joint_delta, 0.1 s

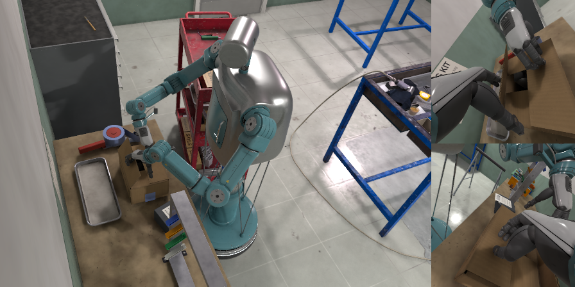R joints 42 20 -46 86 74 -79 -47, 417 -41 139, -13 4 -99, -2 100 4, 23, tips 15 29 123, 21 67 125, 4 67 124. L joints 36 23 -39 106 38 -76 -6, 482 86 182, 7 5 -100, -64 77 -1, 96, tips 15 12 123, 22 -108 123, 4 -106 125. Torso joints 376. Base. Camera 601 1145 1526, -27 -62 -73, -95 28 11

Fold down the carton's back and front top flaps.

R498501499498499500500508t500495501i500502500m500502501 L461508488516477523506500t500500500i501502501m500500500 B500500500
